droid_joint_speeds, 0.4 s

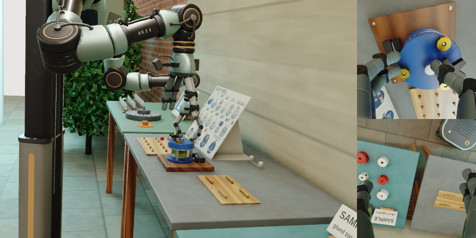R joints 0 54 125 59 -108 -91, 384 -370 349, 3 0 -100, -50 87 -1, 126, tips 0 -75 146, 12 74 147, -12 74 147. L joints -2 10 99 10 -97 4, 409 288 138, 0 0 -100, -100 -5 0, 43, tips 0 29 145, 12 -31 147, -12 -31 147. Torso joints 930. Base. Camera 407 -1477 519, -2 98 -18, 100 4 7

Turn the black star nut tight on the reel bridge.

[0.01, -0.01, 0.00, -0.01, -0.01, 0.00, 0.00, 0.000, 0.000, 0.000, 0.000, 0.000, 0.000, 0.000, 0.000, 0.000, -0.20, 0.02, 0.21, 0.01, 0.00, 0.73, 0.64, 0.000, 0.004, 0.002, 0.000, 0.000, 0.000, 0.000, 0.000, 0.000, 0.000, 0.000, 0.000, 0.000]
